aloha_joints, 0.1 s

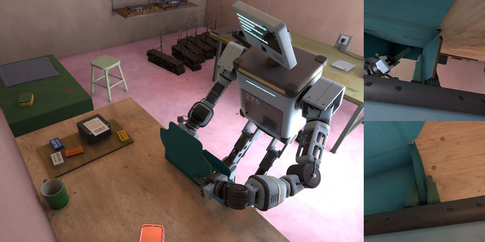R joints 54 5 -31 109 -2 -92 30, 585 -100 923, 72 3 -70, 4 -100 0, 11. L joints 80 27 -47 62 113 -70 105, 627 100 940, 6 -91 -40, 100 5 3, 3. Torso joints 431. Base. Camera 1120 537 1772, -51 -58 -63, -78 63 5
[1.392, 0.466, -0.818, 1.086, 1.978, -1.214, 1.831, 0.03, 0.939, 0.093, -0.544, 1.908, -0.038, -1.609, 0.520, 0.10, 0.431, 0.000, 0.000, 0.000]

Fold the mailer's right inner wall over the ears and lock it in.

[1.398, 0.470, -0.813, 1.084, 1.983, -1.232, 1.825, 0.12, 0.918, 0.118, -0.561, 1.922, -0.043, -1.545, 0.509, 0.05, 0.430, 0.000, 0.000, 0.000]
